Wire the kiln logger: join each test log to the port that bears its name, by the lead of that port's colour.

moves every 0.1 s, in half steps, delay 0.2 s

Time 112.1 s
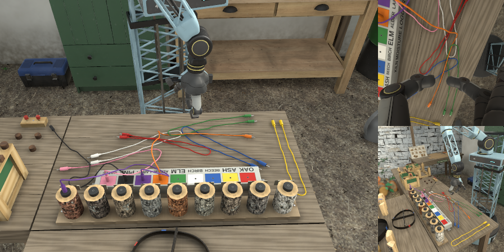C543 R500696489493600497477501597022t500476658i530625657m500522660r470624657e447528497

R496526509
hold
hold
R499500502
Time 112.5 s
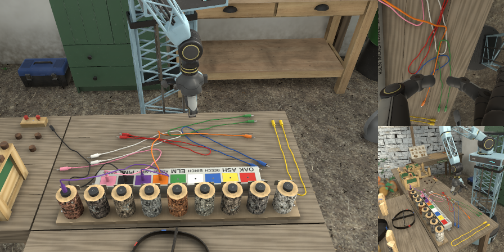C543 R499701495499600503480497598022t500476658i530625657m500522660r470624657e442531496

hold
R505502503
R519502507
R540504515501500498500
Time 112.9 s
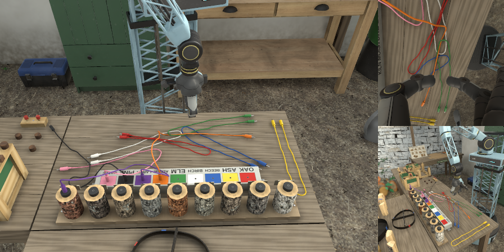C543 R499701496499600503480497598022t500476658i530625657m500522660r470624657e442531496

R571508529501502496500
R597510540503504495500e554532470
R611512547502506493500e559540466
R616512547504508491500e563544467
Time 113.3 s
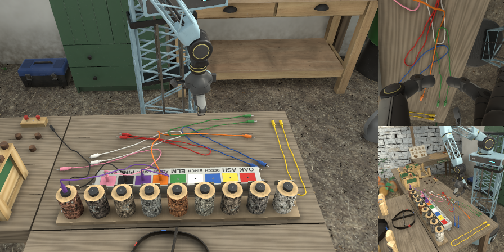C543 R508702499501600504481497598022t500476658i530625657m500522660r470624657e448533493

R616512549504508491500e565548466
R618516549504508491500
R618522549504508491500
R609530545504506491500
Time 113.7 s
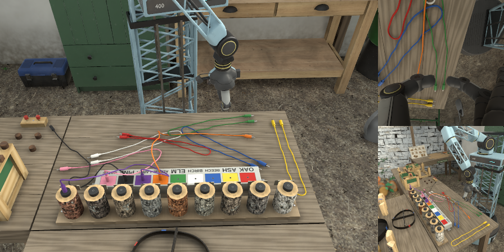C543 R532704509506600506486495599022t500476658i530625657m500522660r470624657e462543486

R590544538504504491500
R566554527502504493500
R533550513e522568483
R509536504
